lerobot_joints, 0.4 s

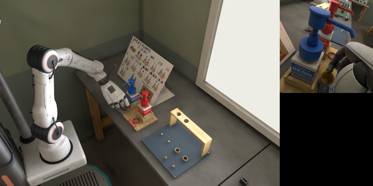R joints -37 11 125 -69 74 134, 509 122 859, 29 1 -96, 13 -99 3, 17, tips 24 40 154, 25 91 156, 9 64 89, -14 60 80, -31 59 72. Torso joints 434. Base. Camera 125 -864 1942, 33 66 -68, 89 -45 -1
{"j1.pos": -36.5, "j2.pos": 10.6, "j3.pos": 125.1, "j4.pos": -68.6, "j5.pos": 73.6, "j6.pos": 134.0, "grip.pos": 12, "thumb_x.pos": 24.0, "thumb_y.pos": 39.8, "thumb_z.pos": 154.4, "index_x.pos": 24.7, "index_y.pos": 91.3, "index_z.pos": 156.4, "middle_x.pos": 9.1, "middle_y.pos": 64.0, "middle_z.pos": 88.9, "ring_x.pos": -14.1, "ring_y.pos": 60.0, "ring_z.pos": 79.9, "little_x.pos": -30.9, "little_y.pos": 59.1, "little_z.pos": 72.3, "t1.pos": 434.3, "forward.pos": 0.0, "left.pos": 0.0, "turn_left.pos": 0.0}

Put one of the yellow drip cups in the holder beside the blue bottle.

{"j1.pos": -36.7, "j2.pos": 11.9, "j3.pos": 125.1, "j4.pos": -69.1, "j5.pos": 73.2, "j6.pos": 135.1, "grip.pos": 1, "thumb_x.pos": 24.8, "thumb_y.pos": 45.6, "thumb_z.pos": 152.8, "index_x.pos": 25.6, "index_y.pos": 85.4, "index_z.pos": 154.3, "middle_x.pos": 9.1, "middle_y.pos": 64.0, "middle_z.pos": 88.9, "ring_x.pos": -14.3, "ring_y.pos": 60.4, "ring_z.pos": 79.6, "little_x.pos": -30.3, "little_y.pos": 59.0, "little_z.pos": 72.2, "t1.pos": 434.3, "forward.pos": 0.1, "left.pos": 0.2, "turn_left.pos": 0.0}
